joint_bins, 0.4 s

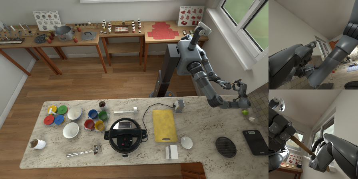R joints 31 78 -57 83 13 87 77, 490 -262 269, -15 92 -36, 23 39 89, 3, tips 17 30 108, 25 56 109, 6 44 67, -13 42 60. L joints 53 6 -75 87 -77 -22 142, 370 -365 268, 17 -90 -39, -35 32 -88, 0, tips 67 -95 79, 25 -49 63, 6 -48 63, -14 -47 61. Torso joints 773. Base. Camera -486 -918 1272, -1 51 -86, 100 -1 -1

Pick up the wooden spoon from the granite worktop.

128 128 128 128 128 128 128 49 128 123 128 129 138 129 128 128 134 128 127 133 128 128 128 128 128 128 128 0 128 128 128 128 128 126 128 128 126 128 128 126 128 128 128 128
